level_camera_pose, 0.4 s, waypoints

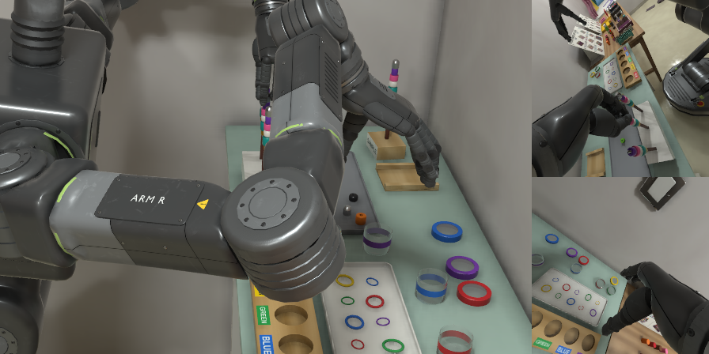R 165 529 987, 0 100 0, 100 0 7, 96, tips 15 -12 123, 21 106 124, 4 106 125, -13 107 122, -28 104 102. L 29 623 1426, 0 100 0, -22 0 98, 0, tips 27 -43 122, 24 -56 127, 5 -48 122, -10 -43 56, -22 -42 51. Base. Camera 1584, 2 48 88, 100 -4 0
R541632497500600500600500507096t500500500i500500500m500500500r500500500l500500500 L507656606500600500478500598000t500500500i500500500m500500500r500500500l500500500 B500500500

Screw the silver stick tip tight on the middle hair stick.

L507655606500600500478500598000t489493498i497511497m500501500l501500500
